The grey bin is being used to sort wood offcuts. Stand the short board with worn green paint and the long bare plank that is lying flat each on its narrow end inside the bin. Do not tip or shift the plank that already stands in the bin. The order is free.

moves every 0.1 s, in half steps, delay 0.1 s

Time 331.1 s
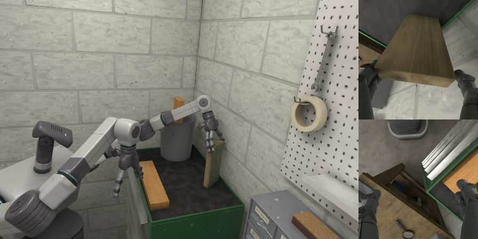C520 R459648457500600500545500589126t500425646i512574647m488574647e400631394 L560637534535588468558507581124t500571645i512430647m488430646e459633567

L494496499
Le515516483
hold
Le516514481
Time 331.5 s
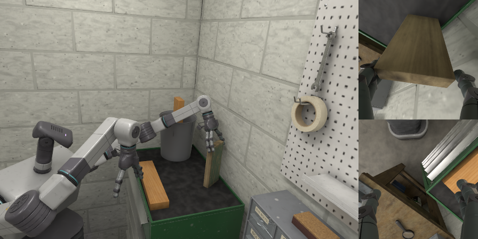C520 R459648457500600500545500589126t500425646i512574647m488574647e400631394 L559637534535588468558507581124t500571645i512430646m488430646e461637566

hold
Le513514482
hold
Le514510480
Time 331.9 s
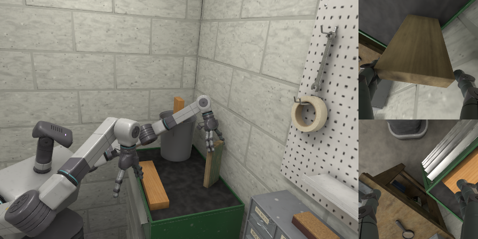C520 R459648457500600500545500589126t500425646i512574647m488574647e400631394 L559637534535588468558507581124t500571645i512430646m488430646e463640565

Le515510478
L494498499504502502500
L491498500508504506500
L489496499515506510500
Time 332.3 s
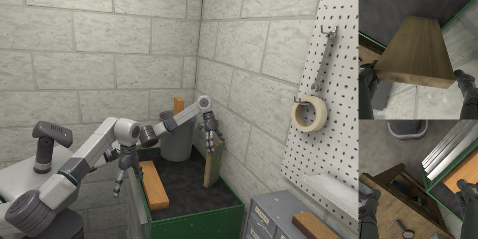C520 R460648457500600500545500589126t500425646i512574647m488574647e400631394 L559637534533589469559506580124t500571645i512429646m488430646e464642563

L487494498519508511500
L485492499518506509500
L483496498513504506500e491470458
L487504500508502506500e496488476
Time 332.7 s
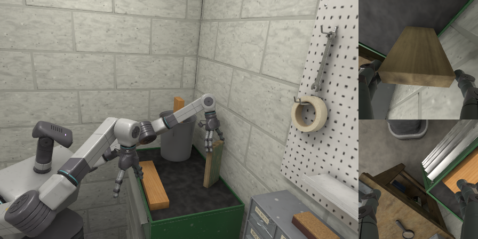C520 R459648457500600500545500589126t500425646i512574647m488574647e400631394 L557636535525595479563501578124t500571645i512430646m488430646e462630551

hold
L492504498504500502500
L491500500
hold
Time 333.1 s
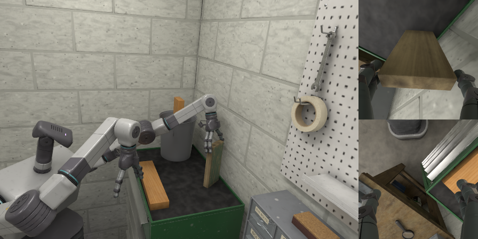C520 R460648458500600500545500589126t500425646i512574647m488574647e400631394 L557638534522596481564500577124t500571645i512430646m488430646e462629549

hold
hold
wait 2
Lt500496500i500505500m500506500
L489498499t500495500
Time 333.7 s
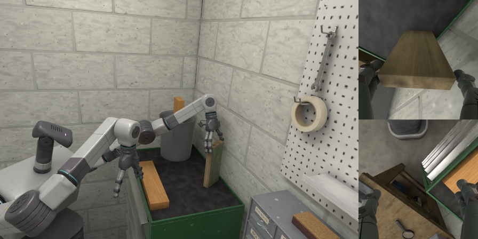C520 R460648457500600500545500589126t500425646i512574647m488574647e400631394 L557637535523596481563500577122t500570645i512431647m488431646e462629549

Li500505500m500506500
Lt500497500i500505500m500506500
Lt500498500i500505500m500506500
Lt500497500i500505500m500501500
Lt500497500i500505500
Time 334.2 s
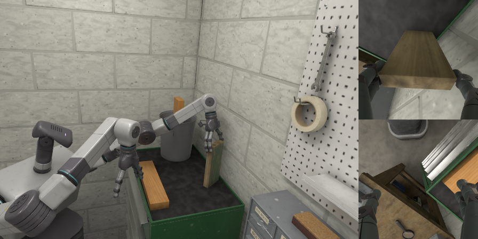C520 R459648457500600500545500589126t500425646i512574647m488574647e400631394 L557637535523596481563500577110t500565645i512438647m488438646e462630550

Lt500500501i500501501m500503501
Lt500494502i500506502m500510502
Lt500486503i500513502m500515502
Lt500482502i500516502m500516502
Li500515501
Li500515501m500516501
hold
Li500516501
L488492501500498500500
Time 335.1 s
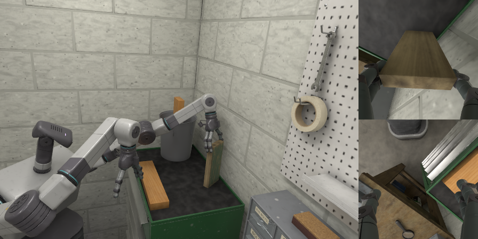C520 R459648457500600500545500589126t500425646i512574647m488574647e400631394 L557637535523596481563500577105t500562646i512440647m488439646e462630550

L479476507499494497500
L463456511498488495500
L454444518499484493500e496514540
L451438518497484492500e482486542
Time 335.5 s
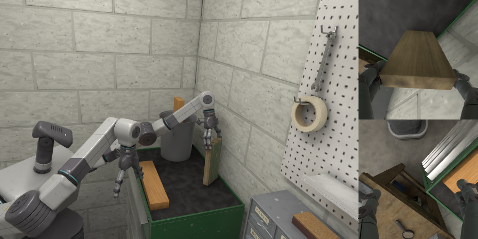C520 R460648457500600500545500589126t500425646i512574647m488574647e400631394 L554633536525595482559500581105t500562646i512440647m488440646e463634554

L445430522497480492500e473474542
L439420524497478492500e466466537
L436414527495474491500e461460534
L435412528495474491500e456456526
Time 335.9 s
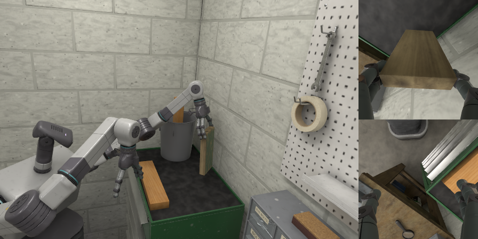C520 R459648457500600500545500589126t500425646i512574647m488574647e400631393 L542617542534593486544497590105t500562646i512440647m488440646e455627567

L435414528496474489500e455454520
L436412527498474490500e453450510
L435410528498474490500e451448505
L434410526496474489500e452448499
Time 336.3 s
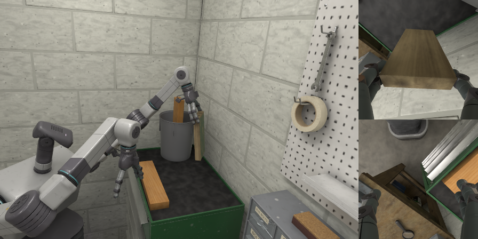C520 R460648457500600500545500589126t500425646i512574647m488574647e400631394 L531601548543590490527497596105t500562646i512440647m488440646e447620571

L435410528496474489500e448448488
L435410528498474490500e447446476
L435412528499472488500e448450475
L431416527499472488500e449454473
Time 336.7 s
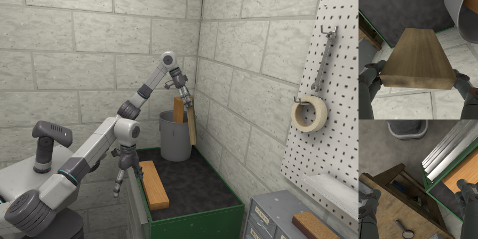C520 R459648457500600500545500589126t500425646i512574647m488574647e400631394 L516580556551586499505499600105t500562646i512440647m488440646e432605570

L424428532499472488500e445464489
L414446536499472488500e438478523
L406468543499472488500e428494552
L405488549501472489500e425506563
